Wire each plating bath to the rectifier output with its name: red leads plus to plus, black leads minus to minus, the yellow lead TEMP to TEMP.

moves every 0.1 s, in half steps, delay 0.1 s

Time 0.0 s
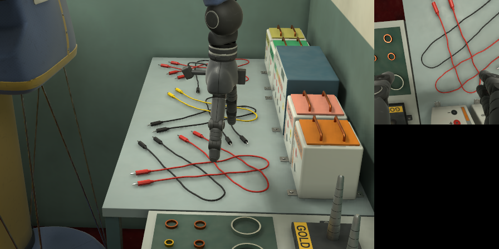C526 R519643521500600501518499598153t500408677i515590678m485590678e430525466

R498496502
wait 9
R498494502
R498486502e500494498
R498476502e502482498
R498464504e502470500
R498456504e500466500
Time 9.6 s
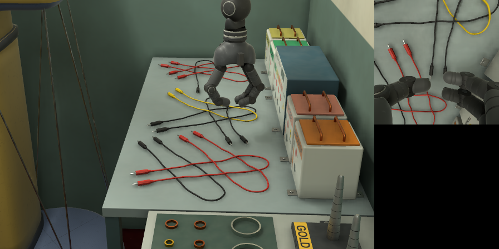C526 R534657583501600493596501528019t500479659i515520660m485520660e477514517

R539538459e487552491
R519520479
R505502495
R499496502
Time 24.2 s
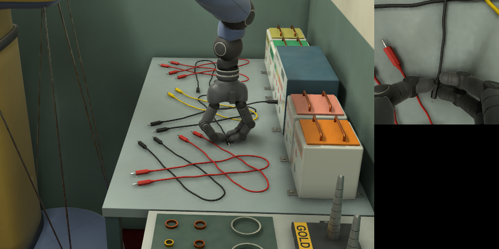C526 R527679584502600493597500524006t500484658i515513659m485512661e476530517

Rt500498500i500497501
Ri500496501
Ri500496501
hold
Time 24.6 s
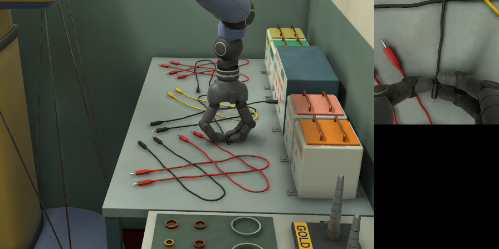C526 R527679584502600493597500524007t500482658i515510659m485513660e476530517

Ri500496501
Ri500496501
hold
Rt500501500i500501501m500499499
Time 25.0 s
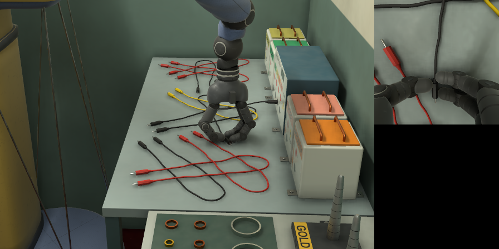C526 R527679584502600493597500524006t500482658i515507659m485514661e476530517

Rt500510496i500495497m500492496
Rt500518490i500489493m500486492
Rt500522486i500484490m500482489
hold
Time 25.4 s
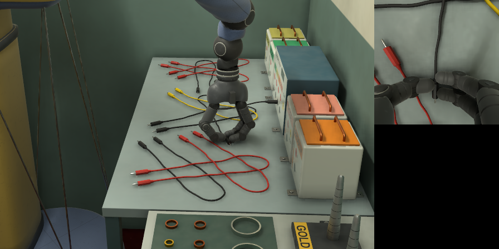C526 R527679584502600493597500524002t500485657i515507659m485512659e476530517

Rt500519488i500484491m500484491
Rm500483491
Rt500520487i500483490m500483490
R498494500
R498466500500498500500
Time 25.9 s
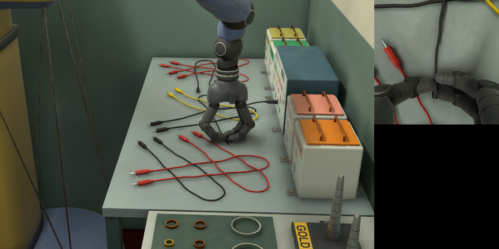C526 R527679584502600493597500524001t500486658i515507659m485511659e476530517

R500432498500492500500t500521486i500482489m500482489
R502406485500474500500e475444473
R501404465498456500500e464436466
R507426438498442500500e452450458
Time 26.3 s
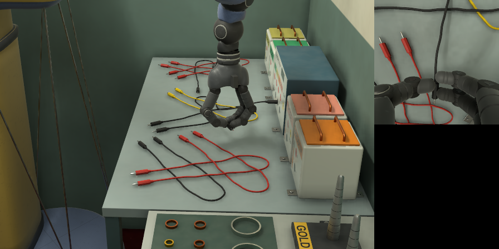C526 R528662580504600493591499541001t500486658i515507659m485511659e471519511

R512456417500434502500e441470455
R515478403500430502500e442478459
R516488399500430500500
R516496401498430500500
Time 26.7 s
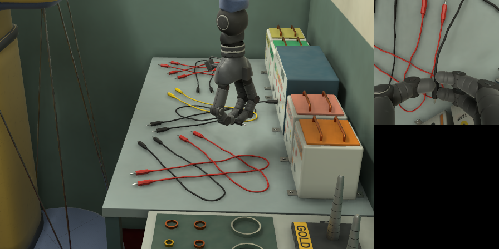C526 R531657560506600496559500580001t500486658i515507659m485511659e457513502

R519500404498430500500
R528508406500432500500e464518478
R537518408500438500500
R552536429498458500500
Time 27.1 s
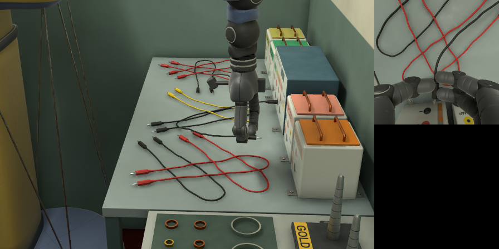C526 R536658541507600499519500598001t500486658i515507659m485511659e450514498

R567548456498478499500e541550525
R562548482
R543538497500498498500
R524516504
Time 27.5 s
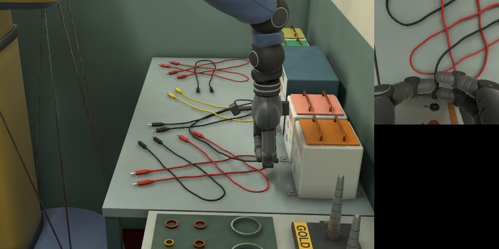C526 R550669532506600500504500600001t500486658i515507659m485511660e458522502

hold
Rt500520486i500482489m500482490
Rt500517489i500485492m500485492
Rt500515491i500486493m500486493
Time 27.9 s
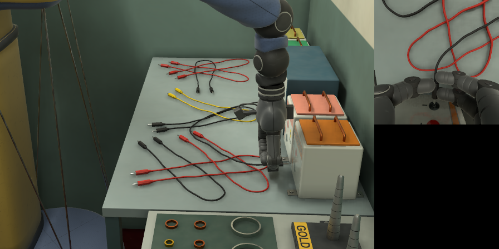C526 R551670532507600500504500600000t500486658i515507660m485511660e458523503

Rt500516490
Ri500486492
R500496502
hold
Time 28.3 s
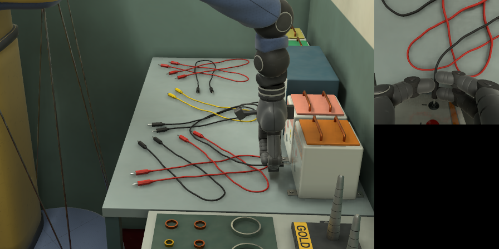C526 R551670533507600500504500600001t500486659i515507660m485511660e459523503

hold
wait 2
R499498502
R503500503500500502500
R507502502
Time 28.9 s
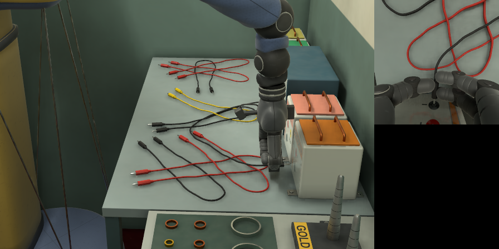C526 R552670533507600500504500600001t500486659i515507660m485511660e460523504

R509504502
R509504502
R507502502
R506500500
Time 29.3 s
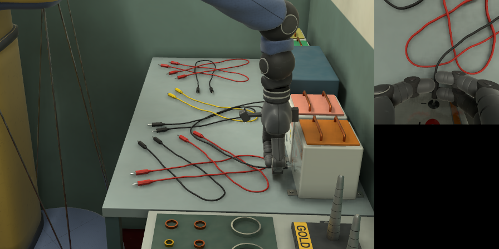C526 R554672533506600500504500600001t500486659i515507660m485511660e461524505

R508498500
R509496502
R509496502
R511494501t500519488i500484490m500484491
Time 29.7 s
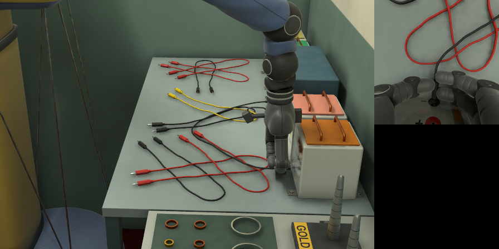C526 R556672532506600500504500600001t500486659i515507660m485511660e463525506

R513494503t500522485i500481488m500482489
R515492502t500522484i500481487m500481488
R517490504
R519490503t500523484
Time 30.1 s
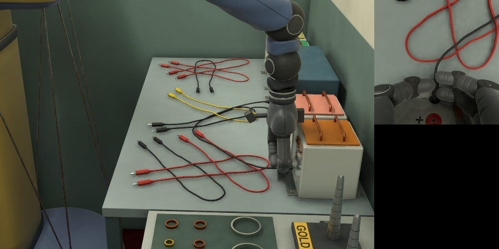C526 R557672532506600500504500600000t500486659i515507660m485511661e464525507

R517488504
R516488504
hold
hold
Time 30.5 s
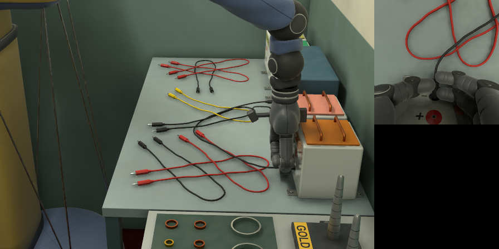C526 R558671532505600500504500600000t500486659i515507660m485511661e465525508

R510488506t500522484i500481488m500481488
R503488505t500514490i500490493m500489492
R503490505t500501497i500505498m500502497
R503490505t500493501i500513500m500509499
Rt500492501i500514500m500510500
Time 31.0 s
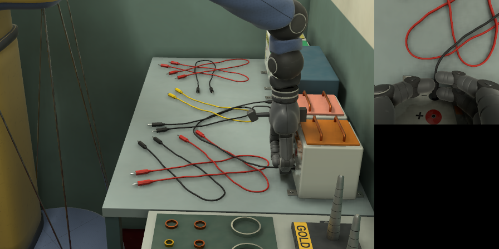C526 R558671532506600500504500600003t500485659i515509659m485511660e465525507

R497488505t500492500m500511501e507494504
R484470504t500497499i500504500m500509501
R468450504
R437436506500498500500m500501500
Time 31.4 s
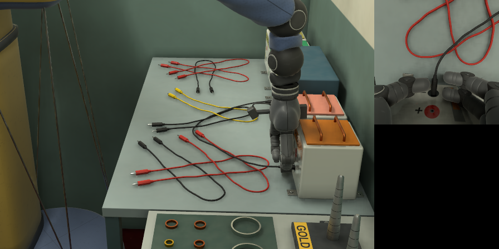C526 R557667533506600500504500600022t500477659i515521660m485523660e461521505

R410434511500492502500t500501500m500497500
R393450527500474502500e427476457
R393470544500454502500e435484465
R404484551500438502500e446498473
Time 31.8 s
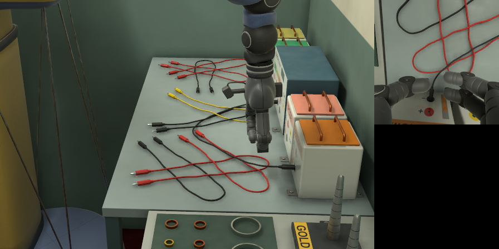C526 R537656537507600500490500600020t500478658i515520660m485521660e445515495

R414490551500428502500
R418494550500422502500e455512478
R418496550500420502500
R420496549500420502500
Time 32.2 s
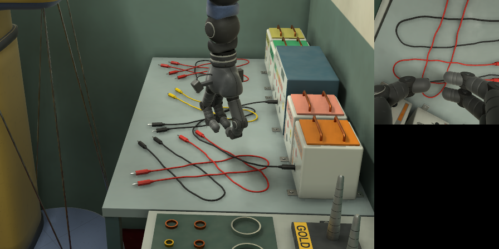C526 R519654547506600503440501580020t500478658i515520660m485520660e434517490

R422496551502422501500
R423498553502422501500e482498492
R421498553500422502500
R423498555500422502500
